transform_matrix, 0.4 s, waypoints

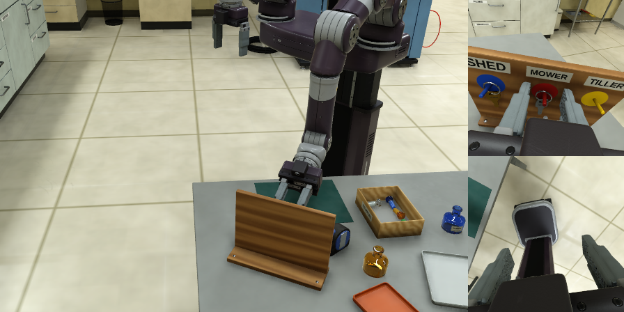R 318 -147 355, 0 0 -100, 0 -100 0, 94. L 592 303 137, 88 30 -36, 32 -95 0, 42. Base. Camera 1329 827 795, -63 -59 -50, -69 72 2
right matrix: 1.000 0.000 -0.002 0.318 0.000 -1.000 0.000 -0.147 -0.002 0.000 -1.000 0.355; gripper: 0.094
left matrix: 0.342 0.319 0.884 0.592 0.112 -0.948 0.299 0.303 0.933 -0.003 -0.360 0.137; gripper: 0.042
base: 0.000 0.000 0.000

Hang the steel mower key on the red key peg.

right matrix: 1.000 0.000 -0.001 0.318 0.000 -1.000 0.000 -0.148 -0.001 0.000 -1.000 0.355
left matrix: 0.341 0.319 0.884 0.553 0.112 -0.948 0.299 0.290 0.933 -0.003 -0.359 0.148; gripper: 0.043
